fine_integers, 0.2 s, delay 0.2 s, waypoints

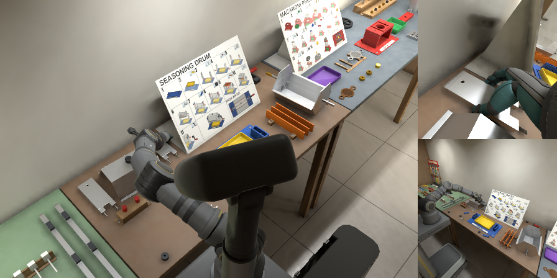R 640 -186 16, 42 0 -91, 0 -100 0, 52, tips 13 8 105, 20 72 105, 6 72 105. Base. Camera -237 390 1116, 50 -48 -72, -70 -72 -1
63953,-18603,1568,-30645,-18,-6699,5190,1269,765,10488,2003,7214,10540,555,7218,10510,0,0,0

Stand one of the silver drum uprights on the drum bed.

63107,-17604,8073,-30722,-1523,-5231,3702,1457,4146,9683,1887,5431,10366,515,5394,10120,-21,44,0
